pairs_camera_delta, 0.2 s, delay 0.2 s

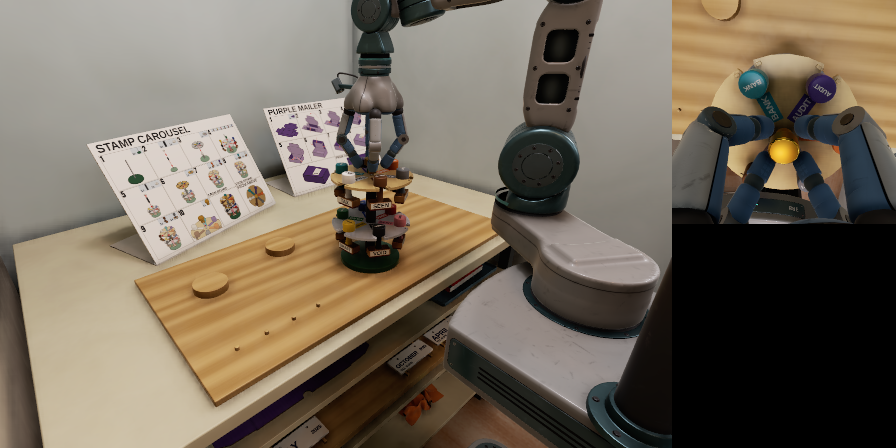R 72 -129 757, 1 90 44, 100 0 -1, 34, tips 0 -26 158, 27 0 158, 0 27 158, -26 0 157. Base. Camera 452, -2 -90 -43

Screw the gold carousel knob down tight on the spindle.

position x=+0 y=-1 z=-1 rotation rx=-0.4 ry=-46.3 rz=-22.6 grip=+4 thumb thumb_x=+0 thumb_y=-2 thumb_z=+0 index index_x=+3 index_y=+0 index_z=+0 middle middle_x=+0 middle_y=+3 middle_z=+0 ring ring_x=-3 ring_y=+0 ring_z=+0 | base forward=+0 left=+0 turn_left=+0.0
